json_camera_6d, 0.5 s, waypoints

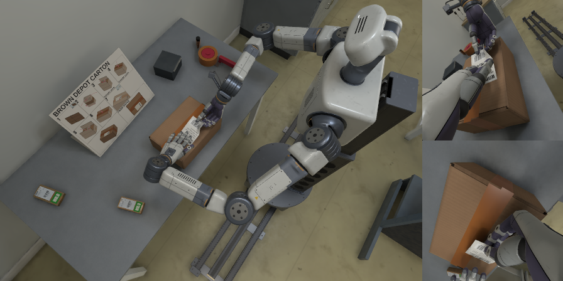R -56 -91 1208, -75 66 2, 17 15 97, 0, tips 15 40 124, 21 51 125, 4 52 125, -13 47 122, -27 49 109. L -138 71 1162, 3 27 96, -39 89 -24, 28, tips 56 -104 74, 26 -140 101, 4 -154 102, -17 -144 99, -40 -123 85. Base. Camera 1227, 3 -40 -92
{"right": {"position": [-0.056, -0.091, 1.208], "rotation": [-0.638, -0.737, 0.225, 0.166, 0.154, 0.974], "gripper": 0.000, "thumb": [0.015, 0.040, 0.124], "index": [0.021, 0.051, 0.125], "middle": [0.004, 0.052, 0.125], "ring": [-0.013, 0.047, 0.122], "little": [-0.027, 0.049, 0.109]}, "left": {"position": [-0.138, 0.071, 1.162], "rotation": [0.919, 0.372, -0.131, -0.394, 0.887, -0.242], "gripper": 0.028, "thumb": [0.056, -0.104, 0.074], "index": [0.026, -0.140, 0.101], "middle": [0.004, -0.154, 0.102], "ring": [-0.017, -0.144, 0.099], "little": [-0.040, -0.123, 0.085]}, "base": [0.000, 0.000, 0.000]}

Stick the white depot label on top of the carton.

{"right": {"position": [-0.056, -0.091, 1.208], "rotation": [-0.637, -0.737, 0.225, 0.165, 0.154, 0.974], "gripper": 0.000, "thumb": [0.016, 0.051, 0.120], "index": [0.020, 0.043, 0.122], "middle": [0.005, 0.048, 0.123], "ring": [-0.013, 0.046, 0.122], "little": [-0.027, 0.049, 0.109]}, "left": {"position": [-0.129, 0.074, 1.208], "rotation": [0.919, 0.373, -0.130, -0.392, 0.902, -0.180], "gripper": 0.028, "thumb": [0.056, -0.104, 0.075], "index": [0.026, -0.144, 0.097], "middle": [0.004, -0.153, 0.102], "ring": [-0.018, -0.146, 0.096], "little": [-0.040, -0.123, 0.085]}, "base": [0.000, 0.000, 0.000]}
